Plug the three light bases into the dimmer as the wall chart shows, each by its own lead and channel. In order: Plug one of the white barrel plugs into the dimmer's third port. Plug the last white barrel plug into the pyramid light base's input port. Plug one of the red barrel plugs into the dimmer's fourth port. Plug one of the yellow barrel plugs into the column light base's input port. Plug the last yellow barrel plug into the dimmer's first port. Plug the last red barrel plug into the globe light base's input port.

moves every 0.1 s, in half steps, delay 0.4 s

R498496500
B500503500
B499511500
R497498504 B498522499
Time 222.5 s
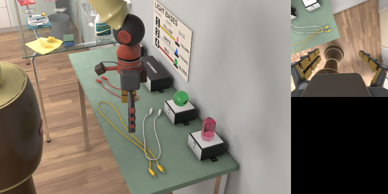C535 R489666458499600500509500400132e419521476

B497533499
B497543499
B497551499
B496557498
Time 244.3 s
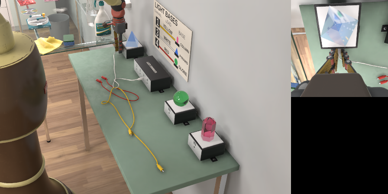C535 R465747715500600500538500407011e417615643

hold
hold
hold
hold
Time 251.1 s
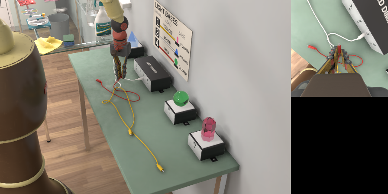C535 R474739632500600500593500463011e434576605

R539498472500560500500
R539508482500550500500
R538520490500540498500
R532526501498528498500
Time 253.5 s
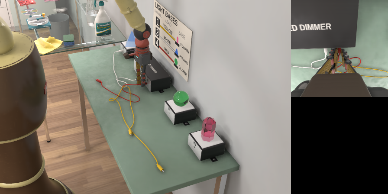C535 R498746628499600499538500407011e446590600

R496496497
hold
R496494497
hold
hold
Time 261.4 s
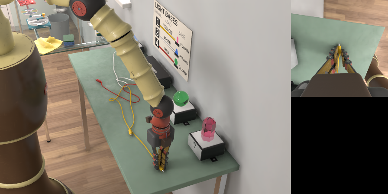C535 R515749493501600500417501445011e454594516

R529496523500436500500
R527498523500436500500
R526496525500436500500
R528494525500436498500
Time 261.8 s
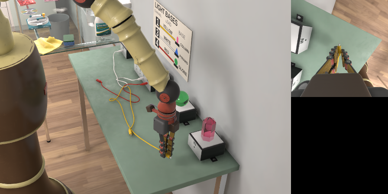C535 R522739498500600500442500419011e455590520

R526496525500436498500
R526498525500438498500
R529506523498446500500
R531518519498456500500
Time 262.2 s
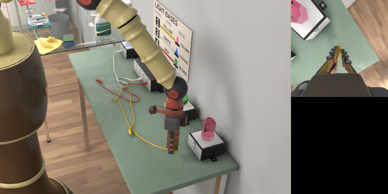C535 R528739503499600500484500401011e458594523

R530526517500470498500
R524526512500482498500
R515516509500490498500
R505506505
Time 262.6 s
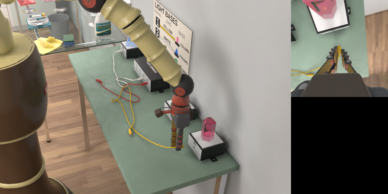C535 R534741507499600500526500403011e460599526

R500498502
hold
hold
hold
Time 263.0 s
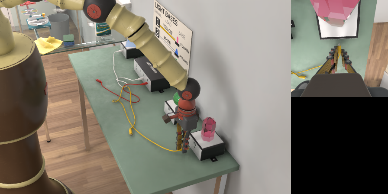C535 R539746509500600500538500407011e462606527

hold
R509496506500498500500
R517498509
R518498511
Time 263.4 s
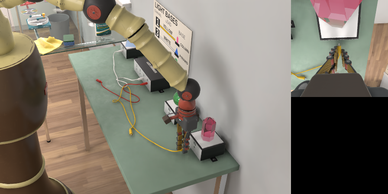C535 R539746509500600500538500407011e462606527

R517496509
R513494508
R513496508
R517496509
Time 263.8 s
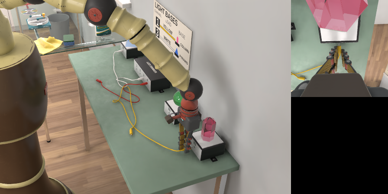C535 R542747510500600501539501408011e463609528

R518496511
R517496509
hold
hold
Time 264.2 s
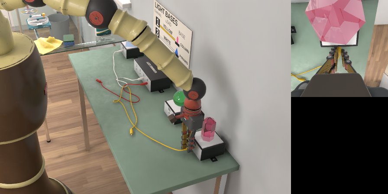C535 R544746511499600501539501408011e463612528

R501496504
R496496501
R494496501
hold
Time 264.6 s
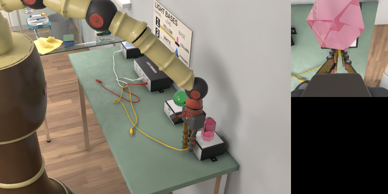C535 R545746511499600500538501408011e464614529

hold
R495496503500500500517
hold
hold
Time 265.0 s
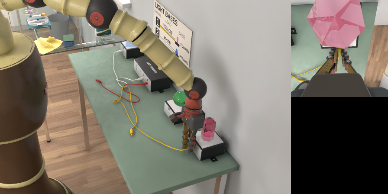C535 R545747511500600500539500408011e463612529

hold
hold
hold
R498494500
hold
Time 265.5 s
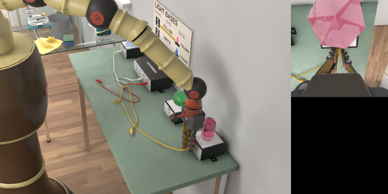C535 R545747511500600500538500408017e463612529

hold
hold
R480476501500506500500
R461458502500514500500
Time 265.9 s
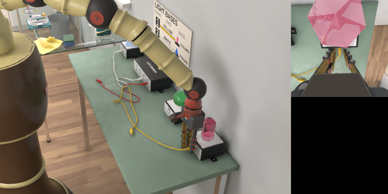C535 R545746511500600500538500408028e463611529

R444446507498530500500
R430454519500546500500
R428472531500558500500
R433490535502564502500
R437500540502564502500
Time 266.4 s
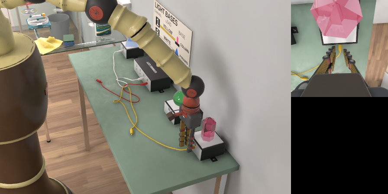C535 R540742511500600500532500405028e461599529

R439500538502564502500
R437498538500564502500
R435498538500564502500
R435498540502564500500
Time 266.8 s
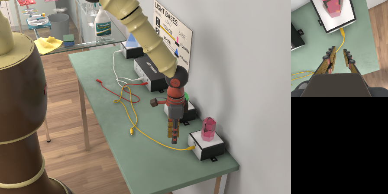C535 R526737517501600500491500400028e457587532

R435498540502566500500
R437498538502566500500
R437500538502564502500
R437500538502564502500
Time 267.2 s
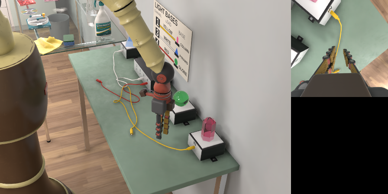C535 R514738525500600499447500415028e454580536

R437500538500564500500
R441498535500560500500
R446498532502554500500
R460498524502540500500
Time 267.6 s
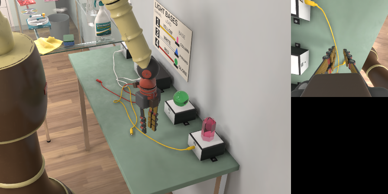C535 R500738533500600500415500448028e451575540

R473498516500526500500
R487498508500514502500
R491498503502508502500
hold
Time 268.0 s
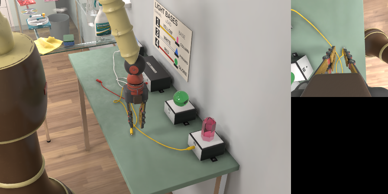C535 R489738540501600500401501487028e448571544

hold
R498496500
hold
hold
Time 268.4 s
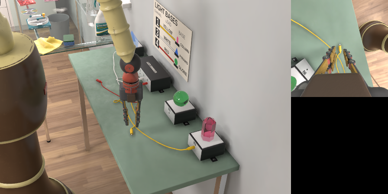C535 R487738542500600500400500497028e448571545

hold
R498498498
hold
R498498498
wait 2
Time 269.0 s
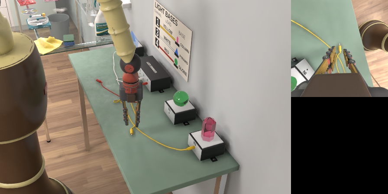C535 R487738542500600500400500497028e448571544

R496516499500498500500
R494534501500494500500
R492546501
R498542502498496498500
R495538503
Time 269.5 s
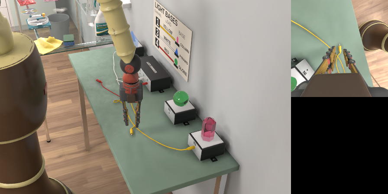C535 R487739541500600500400500497028e448572544

R497530508
R498516514
R497504520
R497498516
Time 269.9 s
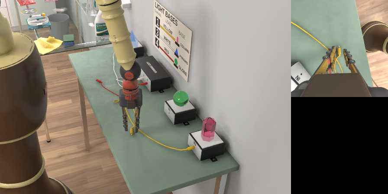C535 R486748542499600500400499493028e451581545

hold
R498498502
R498498500502500500472
hold
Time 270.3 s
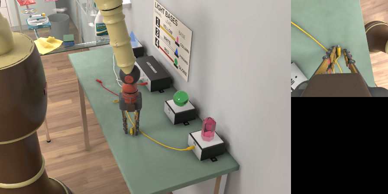C535 R486752545500600500400500493028e452583547

hold
hold
hold
hold
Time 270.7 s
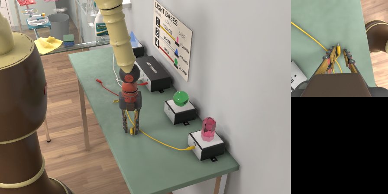C535 R486752545499600500400499493028e452583547

hold
hold
hold
hold
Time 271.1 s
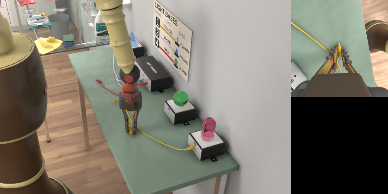C535 R486752545499600500400500493012e452583547

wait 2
R498474510500492500500
R496450524500480500500
R493434552500466498500
R486438581500454500500
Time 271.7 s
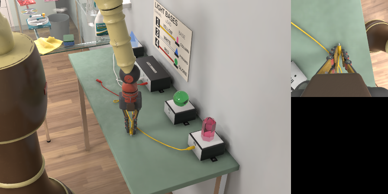C535 R486752545500600500400500493011e452583547

R486460609500446500500
R485484625500444502500
R484498633500444502500
R486498633502444500500
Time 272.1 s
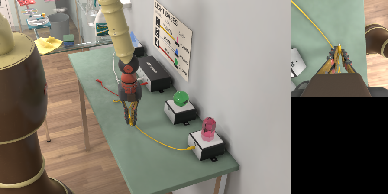C535 R485741555501600500404501471011e448572554

R484498633502442500500
R484496631502442500500
R484496631502444500500
R484498631504444501500
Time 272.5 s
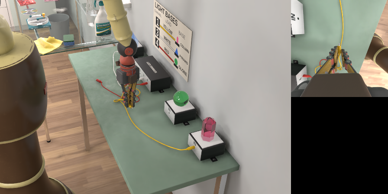C535 R482739582500600499423499436011e445571573

R484498631502442500500
R484498631502442500500
R484496631502444500500
R482496631502444500500
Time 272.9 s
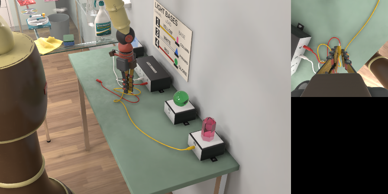C535 R479739609500600499455499411011e440573591

R484496631502444500500
R485500625502444500500
R497508605504452501500
R508518576504460501500
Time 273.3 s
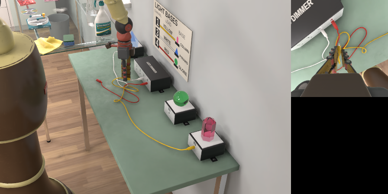C535 R476739636500600499495499400011e434577607

R517526541502472500500
R521526518502482498500
R515518505502490498500
R508506501
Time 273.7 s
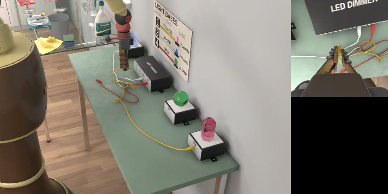C535 R475741658500600499530499404011e431585619

R502498500
hold
hold
hold
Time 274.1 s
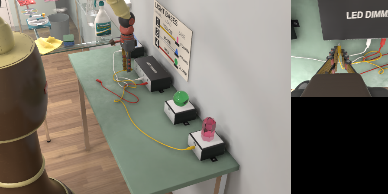C535 R479746661500600500538500408011e432590620

hold
R499496496
hold
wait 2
R508496499
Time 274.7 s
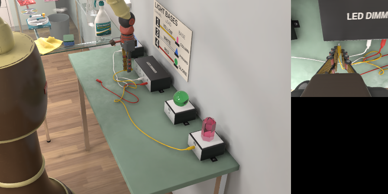C535 R479746661500600500538500408011e432591620

R518496501
R522496502
R518498501
R515494505
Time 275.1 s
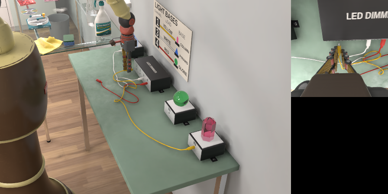C535 R480746661500600500538500408011e433591620

R513494504
R517494505
R519494505
R517496505
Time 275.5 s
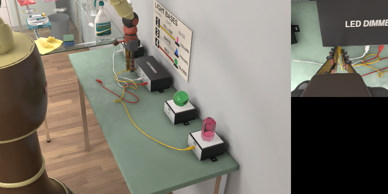C535 R484746662500600500538500408011e434593619

hold
hold
R502496500
R494496497
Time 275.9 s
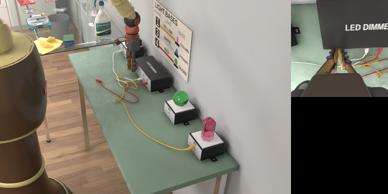C535 R485746663499600499538500408011e435595619

hold
R495494495
hold
hold
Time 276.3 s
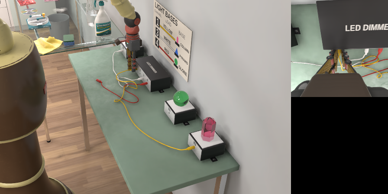C535 R485746663500600500538500408011e435594619

R495494495500500500517
hold
hold
hold
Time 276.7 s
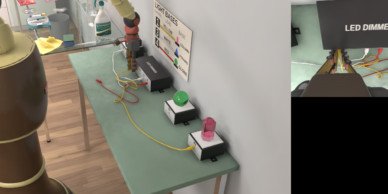C535 R485746663500600500538500408011e435593619

hold
hold
hold
hold
hold
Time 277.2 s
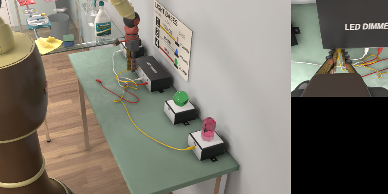C535 R484746662500600500538500408022e435593619

hold
hold
hold
R483476493500492500500
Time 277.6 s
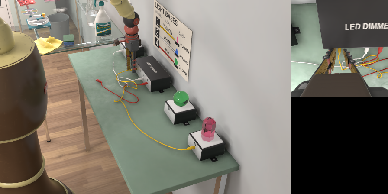C535 R485746662500600500538500408028e435593619

R468454486500482500500
R453446480500466500500
R443458476500450500500
R443478476500438500500
R450492482500434500500
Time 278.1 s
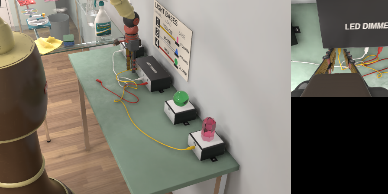C535 R483744662500600500542500409028e433588619

R454500482498434500500
R453500480498434500500
R453496480500434500500
R451496480500434500500
